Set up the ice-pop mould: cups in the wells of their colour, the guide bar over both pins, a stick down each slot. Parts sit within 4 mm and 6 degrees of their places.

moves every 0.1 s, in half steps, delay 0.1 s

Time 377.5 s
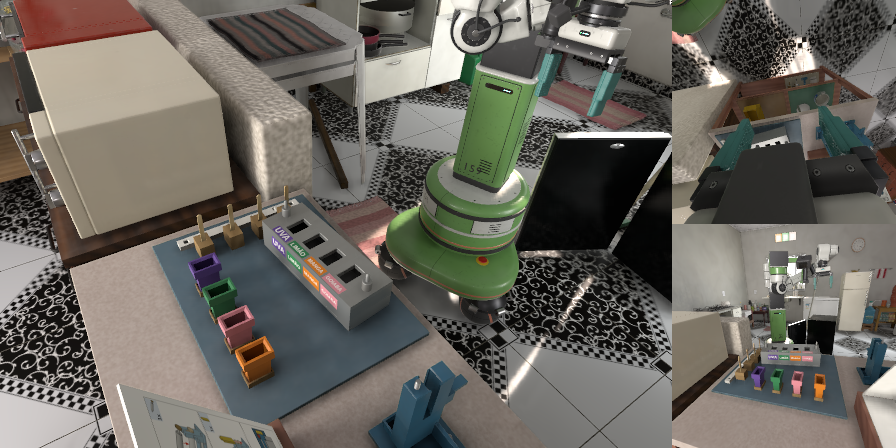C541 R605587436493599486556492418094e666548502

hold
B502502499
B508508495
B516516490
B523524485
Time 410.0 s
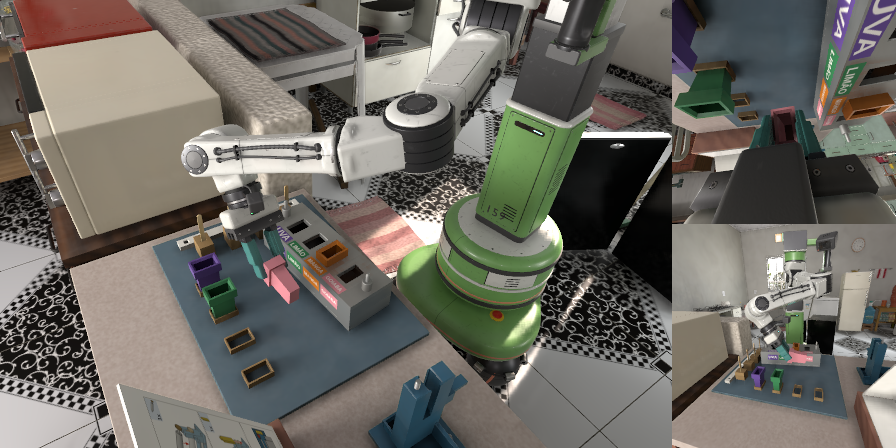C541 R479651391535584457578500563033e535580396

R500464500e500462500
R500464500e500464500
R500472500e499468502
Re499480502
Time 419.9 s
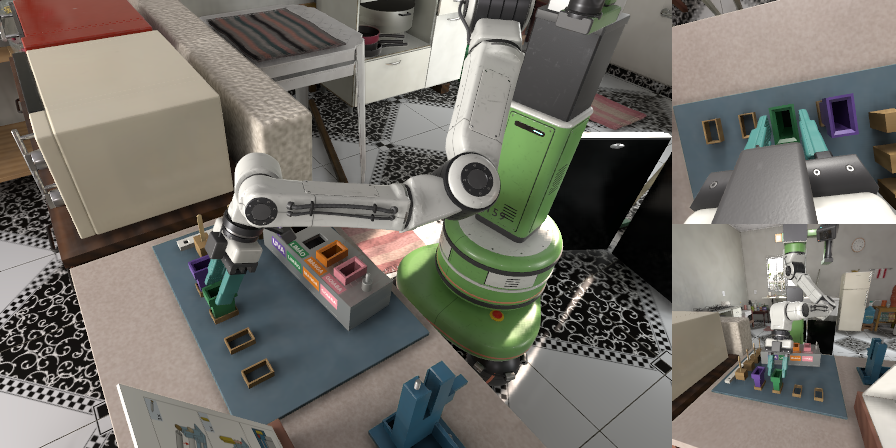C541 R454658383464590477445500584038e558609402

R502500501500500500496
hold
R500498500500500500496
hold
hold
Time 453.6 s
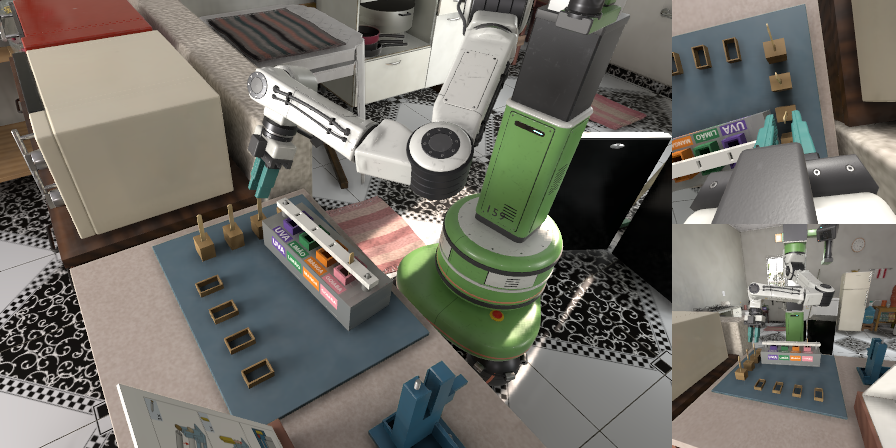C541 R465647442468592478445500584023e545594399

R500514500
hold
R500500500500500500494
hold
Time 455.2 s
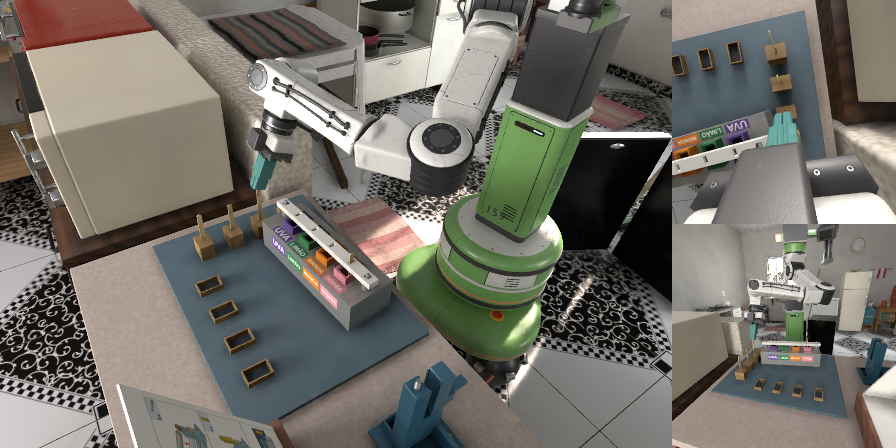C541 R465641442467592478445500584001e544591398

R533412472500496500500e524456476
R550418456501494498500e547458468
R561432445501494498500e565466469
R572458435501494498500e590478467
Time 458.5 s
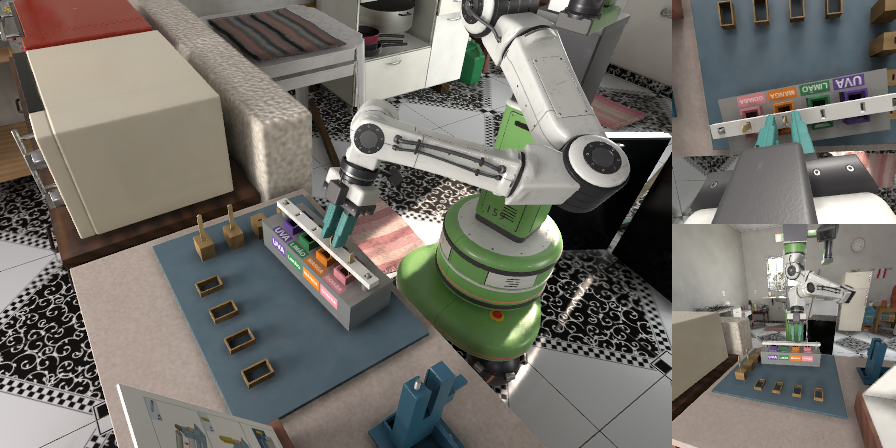C541 R505646406472593477436500577023e600595395

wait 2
R500494500
R500486500
R500476500
R495466503
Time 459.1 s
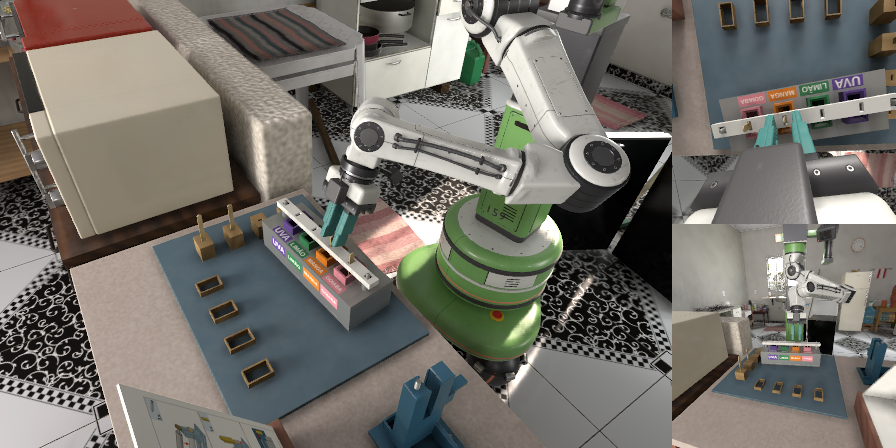C541 R505644406472593477436500577023e600595395

R474454511498504501500
R448450523498506501500e434474477
R421468536498506501500e402482478
R403492541499506502500e384498490
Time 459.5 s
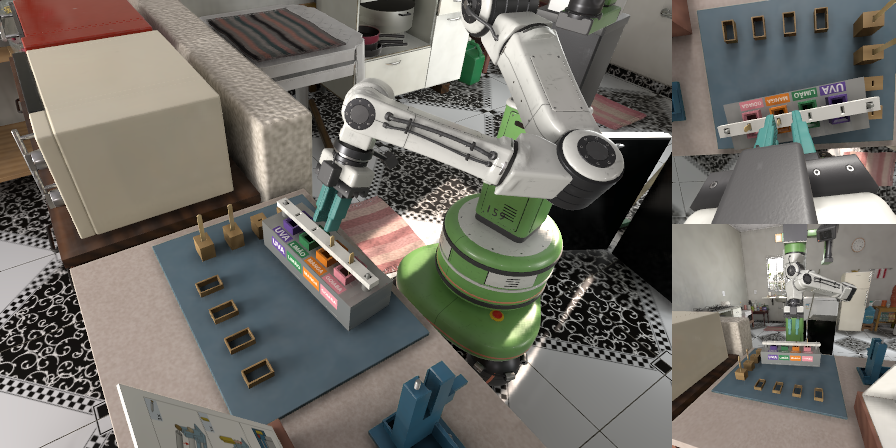C541 R500636409471593477438500578023e593591392

R396508545499506502500e382508500
R396512545498506501500e386506507
R397514548497506503500e389506516
R398514546499506504500e396506522
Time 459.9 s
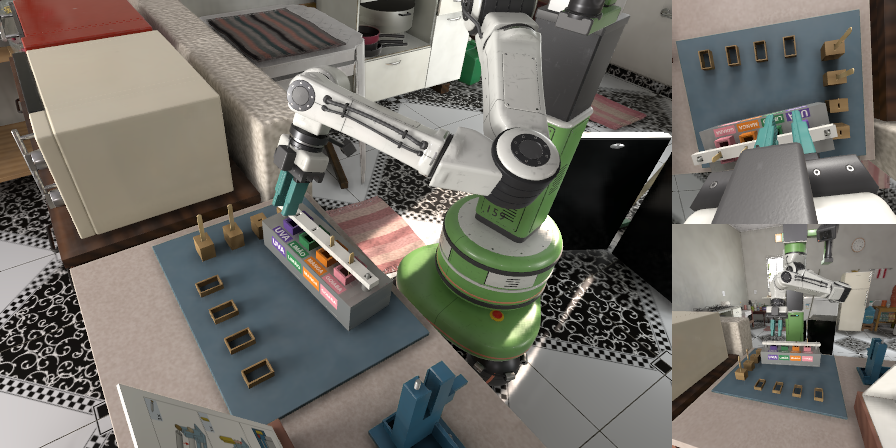C541 R481636416469592477441500581023e569591391

R403516543499506504500e403506527
R410516539e413504529
R433514531499504502500e437504526
R457508519e462500516
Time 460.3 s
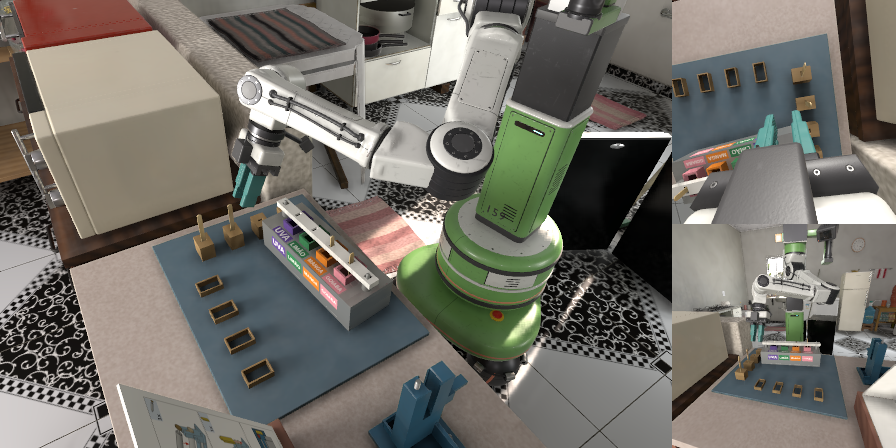C541 R458639427467592477444500583023e548592396

R479504507499502502500
R493500502
hold
hold
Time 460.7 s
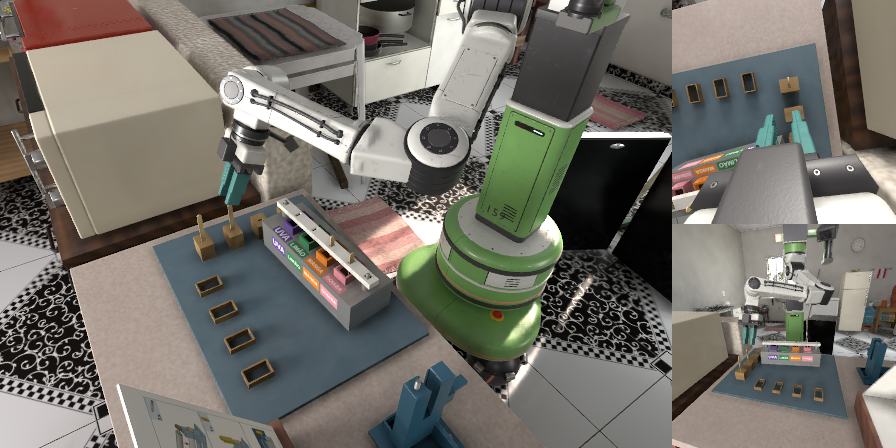C541 R452641429466591478445500584023e543592399

hold
R499502504
R497508510
R493514519
R492520523
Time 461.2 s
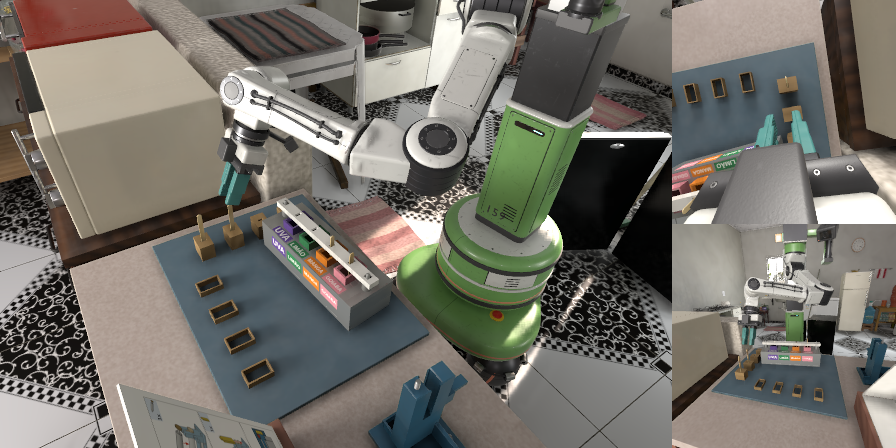C541 R452642431466591478445500584023e542592399

R496528515
R498534506500500500494
R500532500
R500526500
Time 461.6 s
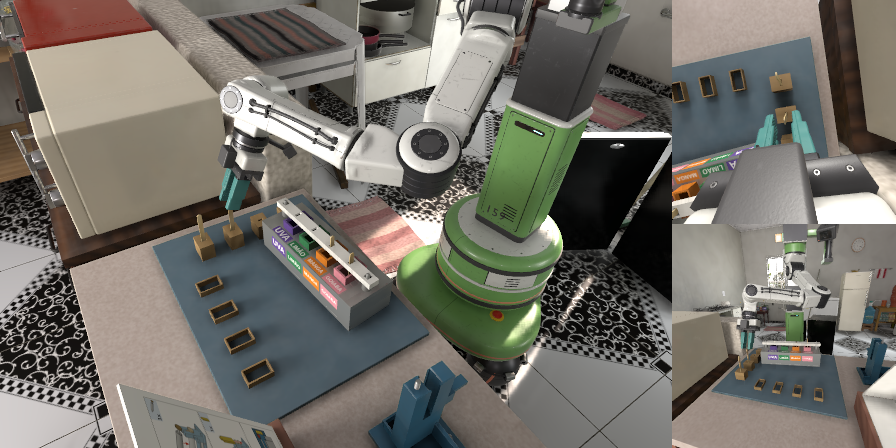C541 R451647433466591478445500584023e541596401

R502514501
R502504501500500500494
R500500500500500500494
R500500500500500500495
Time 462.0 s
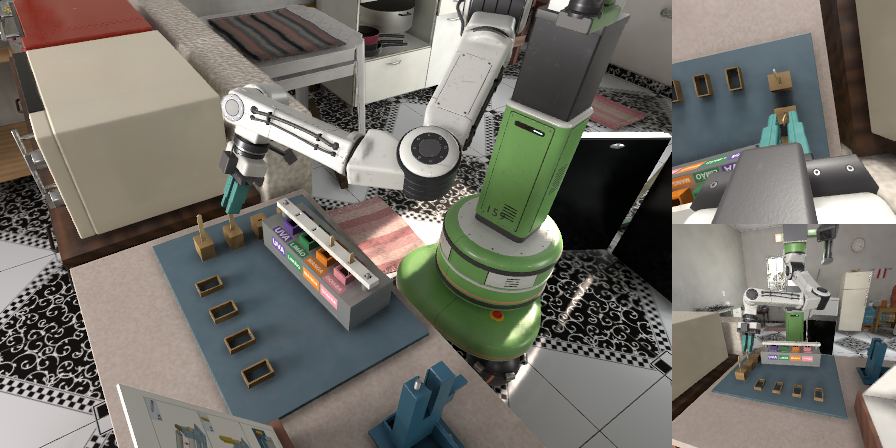C541 R451651433466591478445500584012e541598402

R500498500500500500496
R500498500
R500498500500500500497
R500500500
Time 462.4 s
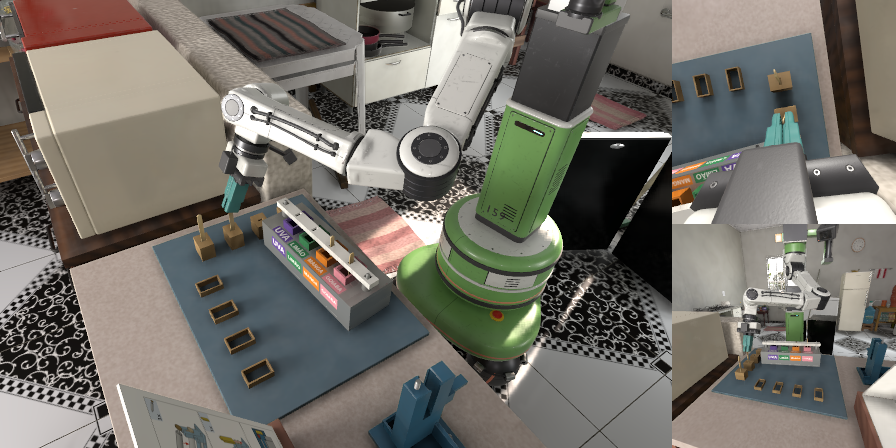C541 R451650433466591478445500584001e541598402

hold
hold
R500492500
R500482500
R502464501e494478492
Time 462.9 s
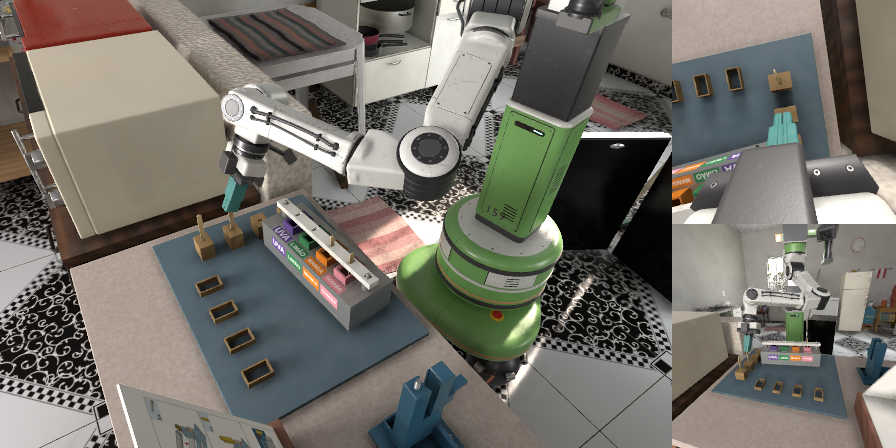C541 R451650433466591478445500584001e541597402

R501450502e491470489
R499440502e491468489
R506436500e495468488
R536436489500496500500
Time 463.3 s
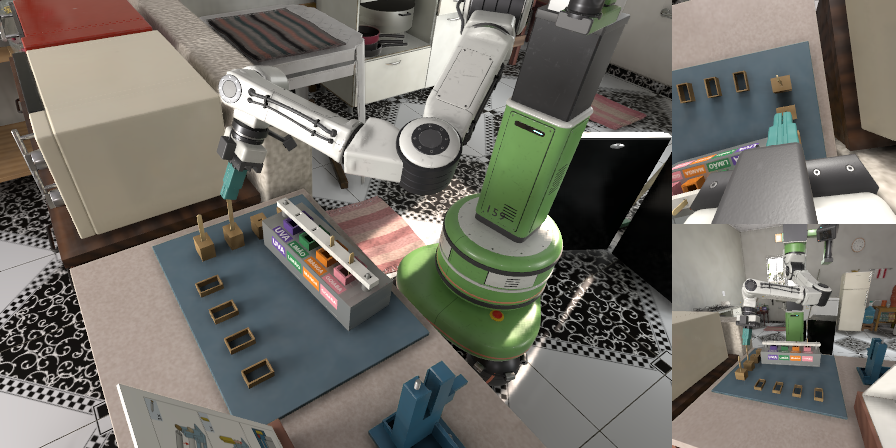C541 R451642433466591478446500584001e540592400

R571440477500494500500
R590448469501492498500
R597454467501492498500e578482466
R601462466501492498500e588484469
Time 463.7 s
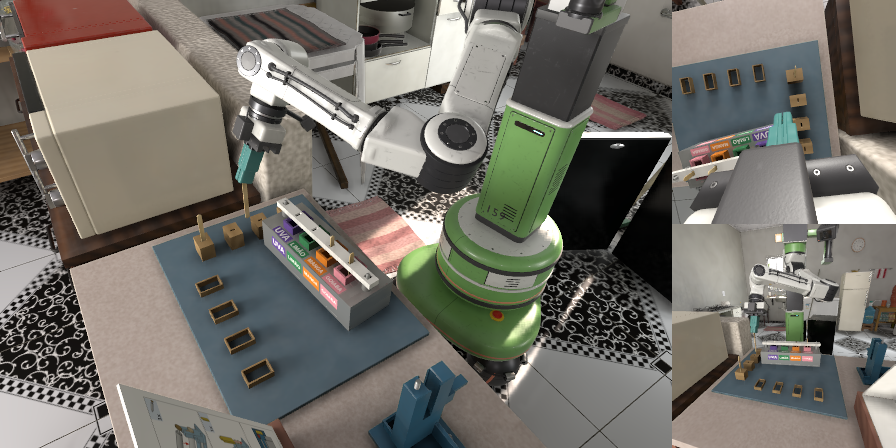C541 R461630430466591477443500582001e549588395

R604468465501494498500e596492475
R599478468501494498500e599496482
R592488470501494498500e594500489
R571500477501494498500e574504496
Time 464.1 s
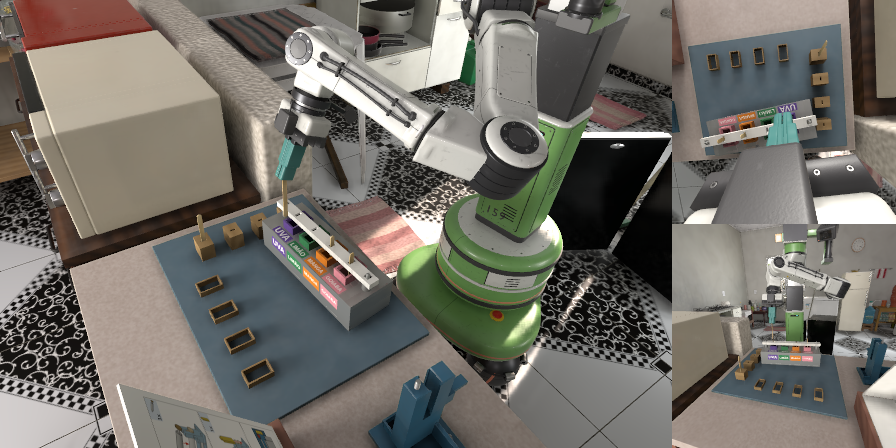C541 R484622422468592475439500579001e568586390

R544508485501496498500e550506500
R521506493
R507502498
hold
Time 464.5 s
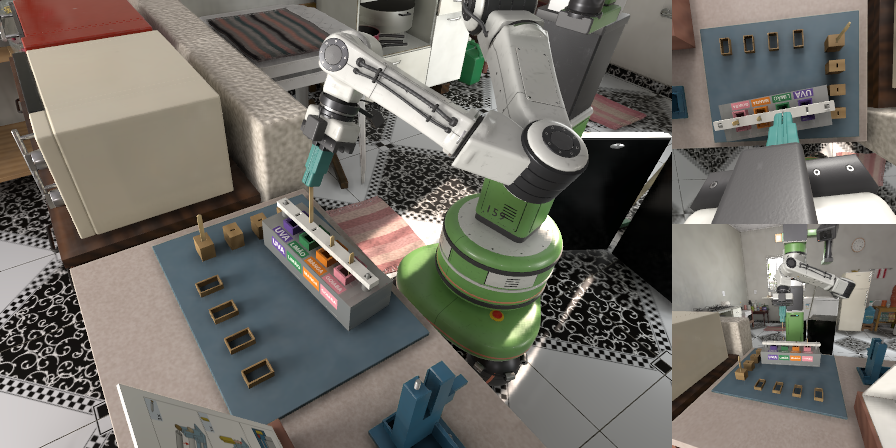C541 R494622419470592475437500577001e580586389

hold
hold
R504504495500498500500
R509508490502498501500
R509512490
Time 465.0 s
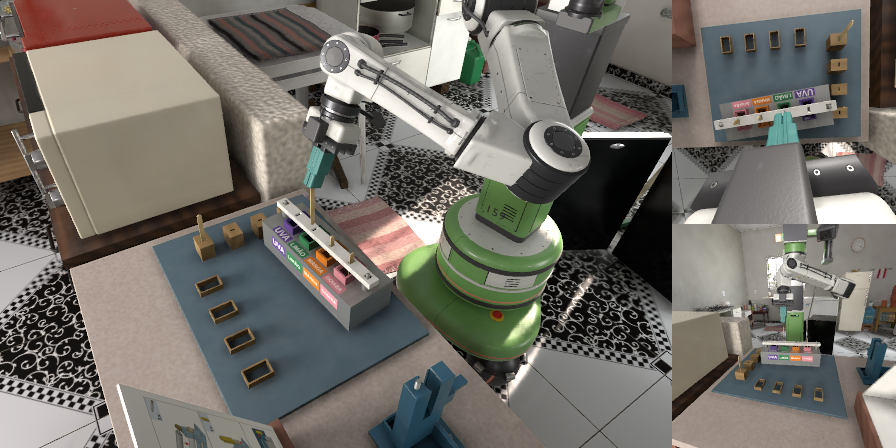C541 R495622419470592475436500577001e580587389

R503514497
R500514500
R500516500
R500526500
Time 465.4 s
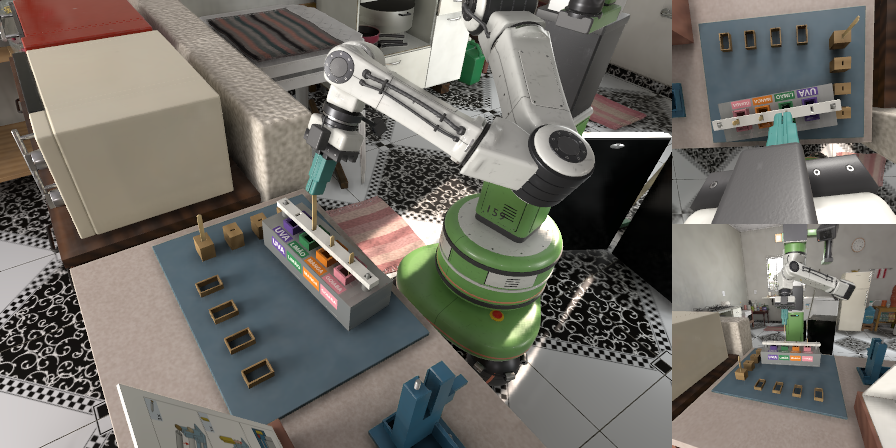C541 R496626417470592475436500577001e583589390

R500536500
R500548500
R500556500
R499558502e511524512
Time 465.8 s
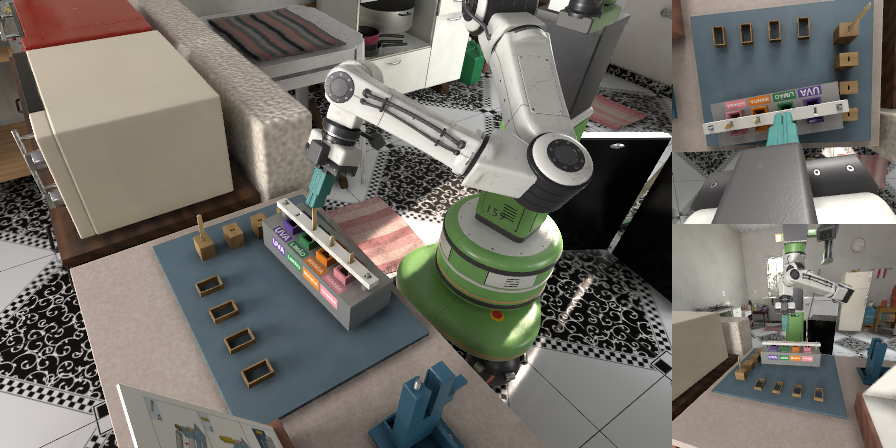C541 R496634417470592475436500577001e585593392

R502554501500500500523e509520511
R502542501e508516509
R500526500
R500512500
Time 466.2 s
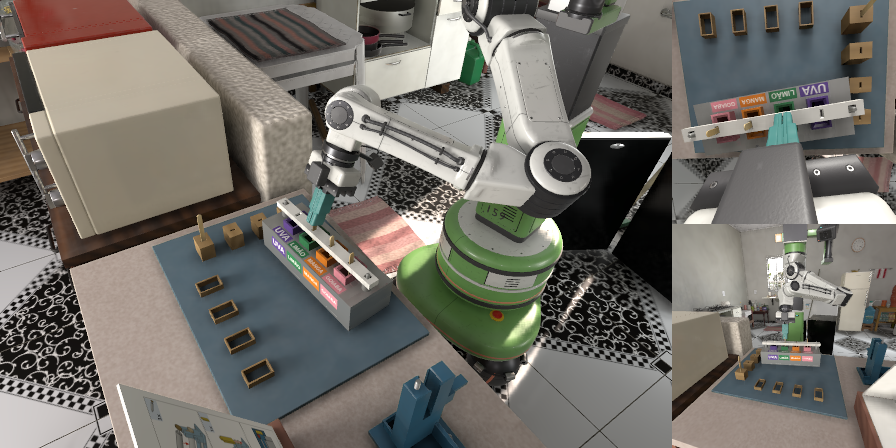C541 R496644417470592475436500577001e587598394

hold
hold
hold
hold
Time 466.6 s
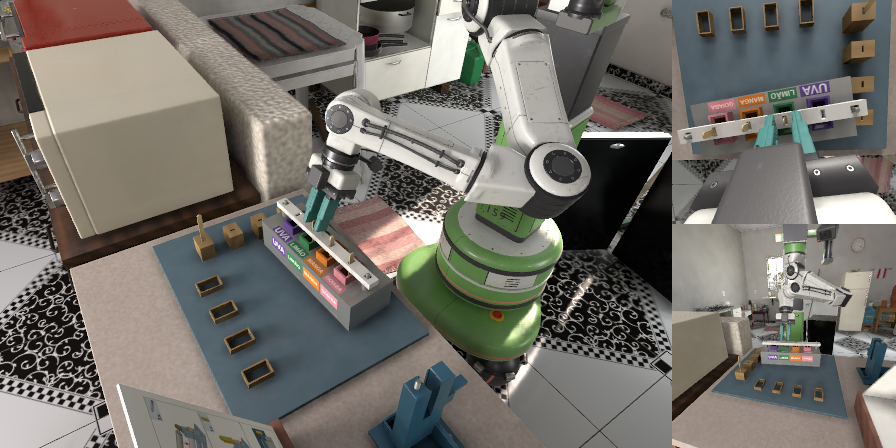C541 R496646417470592475436500577023e587599395

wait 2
R500494500
R500486500
R499476502
R496466501
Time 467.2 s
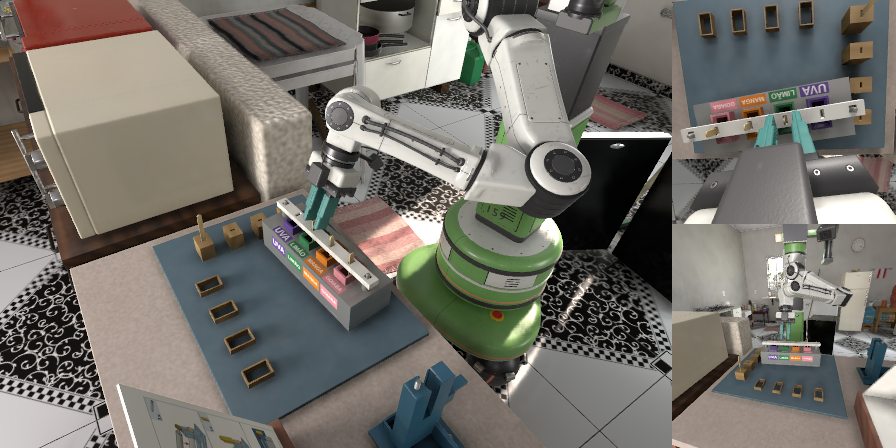C541 R496644417470592475436500577023e587598394

R472454503500502500500
R443450504498506501500
R413468505498506501500e412476489
R395492505498506501500e401486499
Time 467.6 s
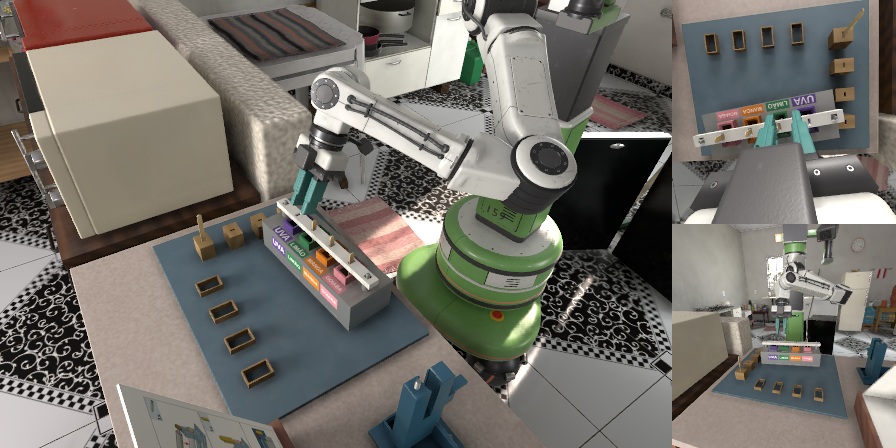C541 R488635418469592475438500578023e580594392

R388508508499506502500e400494509
R386512507499506502500e402496516
R386514505497506503500e405494521
R388514506497506503500e410494524
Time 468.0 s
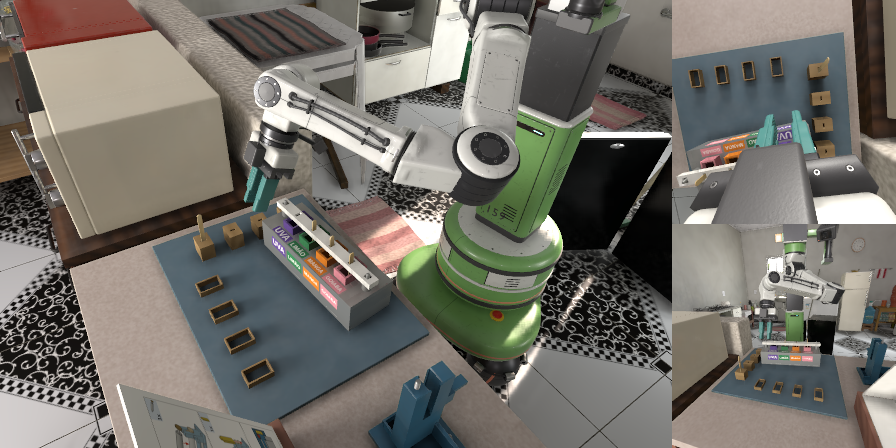C541 R467636419468592476441500580023e559592393

R392516507499506504500e415492528
R401516505499506504500e425496531
R424514503
R452510501498504501500
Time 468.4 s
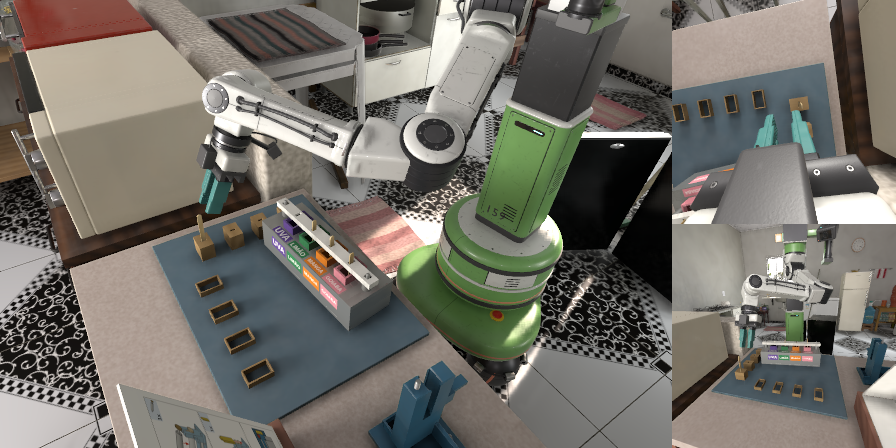C541 R443639420465591477444500583023e540590399

R477504500
hold
hold
hold
R499504504
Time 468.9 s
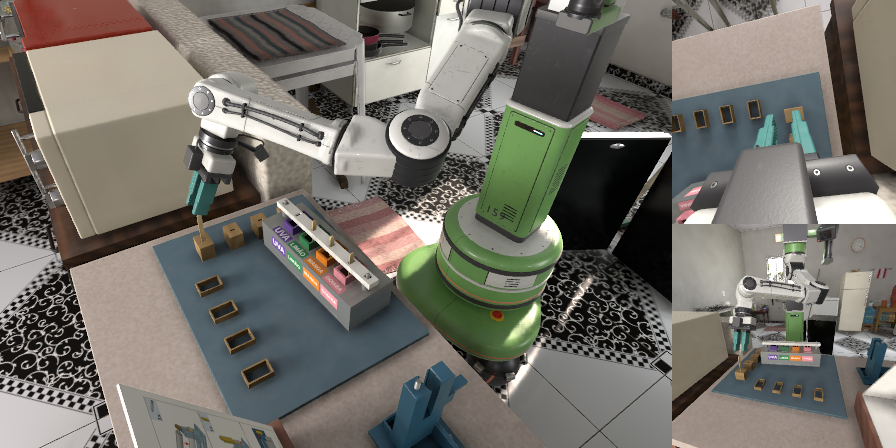C541 R438640420465590476446501584023e535590402

R497508510
R495514517
R494520521
R494528515
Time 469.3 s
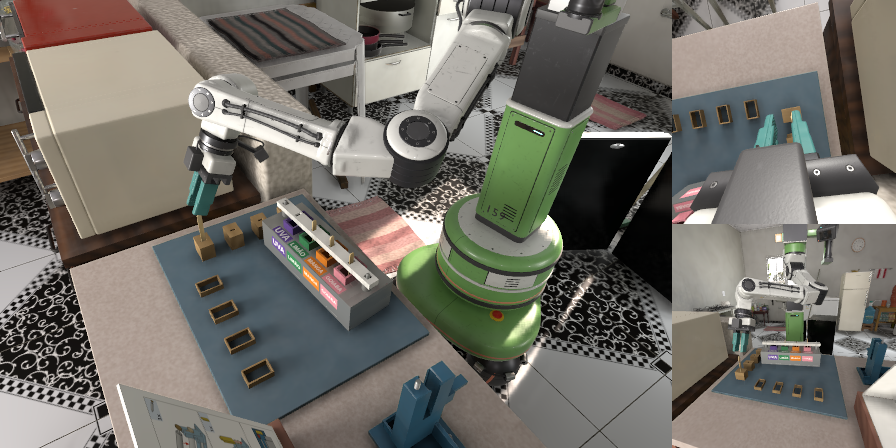C541 R438642422465590476446501584023e535591403

R498534508500500500494
R501532502
R500526500
R501514498
